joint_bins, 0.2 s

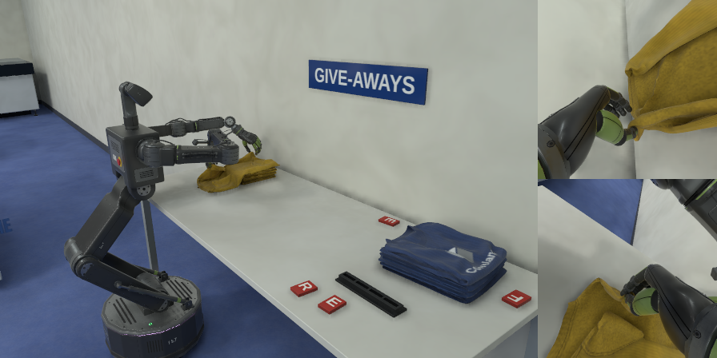R joints 85 27 -85 105 87 -56 -2, 421 44 100, 1 1 -100, 18 98 1, 0, tips 12 52 119, 21 56 126, 1 57 126, -13 49 122, -28 52 110. L joints 85 13 -78 38 94 -51 -55, 730 88 111, 36 11 -93, -39 92 -5, 30, tips 14 -24 124, 21 -69 125, 4 -69 125, -13 -70 122, -27 -72 109. Torso joints 344. Base. Camera -569 -2020 828, 52 78 -34, 83 -56 -3

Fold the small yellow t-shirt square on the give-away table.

128 128 128 128 128 128 128 0 128 128 128 128 128 128 128 128 128 128 128 128 128 128 128 133 132 130 133 129 118 129 82 128 128 128 128 127 128 128 128 128 128 128 128 128 128 128 128 128 128 128
